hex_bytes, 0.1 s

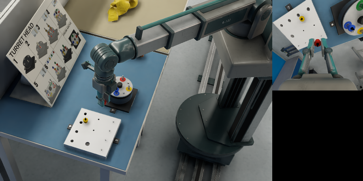R -42 1121 853, 0 100 0, 65 0 76, 17. Camera 2065, 5 78 63, 100 -7 0

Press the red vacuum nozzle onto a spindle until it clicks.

85C91C800800800800FFF
